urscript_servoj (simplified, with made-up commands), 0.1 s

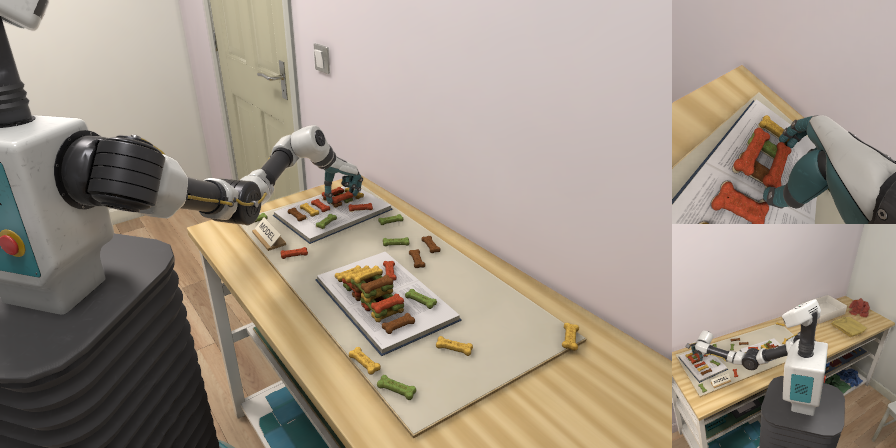R joints 53 3 46 -21 -66 39, 692 -318 51, 0 0 -100, 79 -61 0, 67, tips 15 4 124, 24 86 125, 6 87 125, -10 43 56, -22 42 51. Torso joints 320. Base. Camera -569 -729 734, 81 28 -51, 30 -95 -5
servoj([0.9326, 0.0439, 0.8024, -0.3712, -1.1601, 0.6859])
rq_move(77)
set_thumb([0.015, 0.004, 0.124])
set_index([0.024, 0.086, 0.125])
set_middle([0.006, 0.087, 0.125])
set_ring([-0.010, 0.043, 0.056])
set_little([-0.022, 0.042, 0.051])
set_torso([0.320])
set_base([0.000, 0.000, 0.0000])

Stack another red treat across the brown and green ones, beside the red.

servoj([0.9327, 0.0440, 0.8257, -0.3677, -1.1816, 0.6770])
rq_move(55)
set_thumb([0.015, 0.001, 0.124])
set_index([0.024, 0.091, 0.125])
set_middle([0.006, 0.091, 0.125])
set_ring([-0.010, 0.042, 0.056])
set_base([0.000, 0.000, 0.0001])
